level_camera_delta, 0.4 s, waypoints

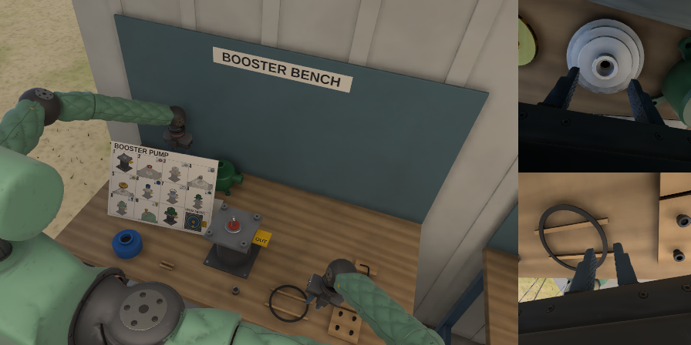R 222 1191 628, -24 97 9, 91 26 -33, 24. L -297 1177 1295, 0 100 0, 94 0 -35, 66. Base. Camera 1997, 3 70 71, 100 -4 0

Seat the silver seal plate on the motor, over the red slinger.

R500500500 L501545502501500499500 B500500500
